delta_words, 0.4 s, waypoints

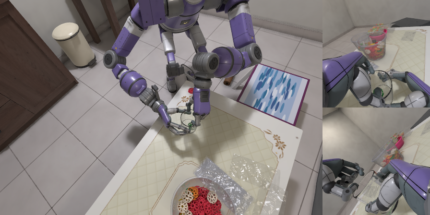R 46 624 303, 98 12 -15, -15 -1 -99, 70, tips 15 7 125, 20 93 128, 4 90 125, -13 89 121. L 55 584 300, -32 95 -6, -20 0 98, 25, tips 16 -19 107, 16 -75 108, 6 -43 74, -10 -40 66. Camera 752, -9 85 52, 99 11 0

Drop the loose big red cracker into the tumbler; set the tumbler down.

R up 1 close 15t501527497i500494501m501485498r500497500 L right 27 down 2 away 80 cw 5 open 7t499505502i499495502m500500500r500500500
